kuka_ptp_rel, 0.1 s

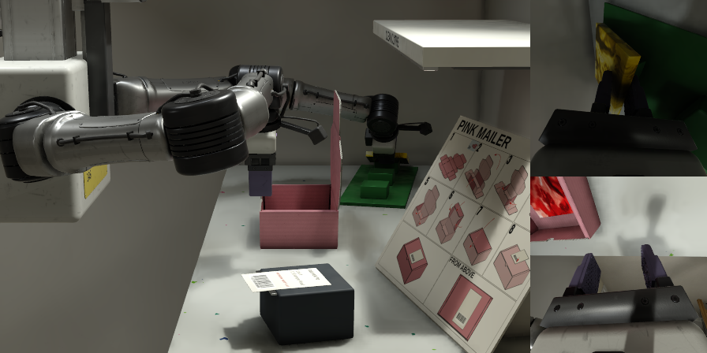R joints 101 42 -89 125 104 -81 83, 401 -104 152, 0 21 -98, 0 -98 -21, 60. L joints 92 36 -114 38 63 -72 -1, 706 587 58, 16 69 -71, -15 -69 -71, 21. Torso joints 283. Base. Camera 432 -1612 502, -2 97 -22, 100 1 0

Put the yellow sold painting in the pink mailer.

R: PTP_REL {A1 0.01, A2 -0.01, A3 0.01, A4 -0.07, A5 0.00, A6 -0.02, A7 -0.06}
L: PTP_REL {A1 2.09, A2 0.83, A3 0.64, A4 1.74, A5 -0.28, A6 -1.53, A7 -1.42}
L: GRIP(9.3)
